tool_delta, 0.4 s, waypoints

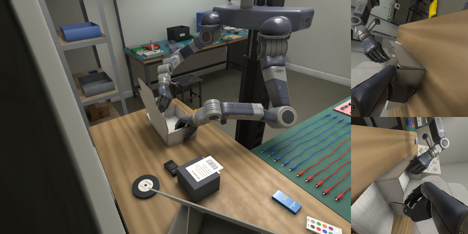R -127 563 962, -51 78 -37, 52 -6 -85, 6, tips 16 35 125, 21 56 126, 4 55 124, -12 53 122, -27 53 109. L -7 613 773, -48 86 -19, 31 -3 -95, 2, tips 21 -40 124, 29 -58 125, 4 -56 124, -13 -55 121, -27 -56 108. Base. Camera 637, -4 54 84, 100 7 0

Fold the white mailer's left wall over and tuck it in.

R477498456487531512568t499463499i500538499m500537501r500537501l499539499 L505499506500500501498t500460475i491522490m500508496r501504499l500500500 B500500500
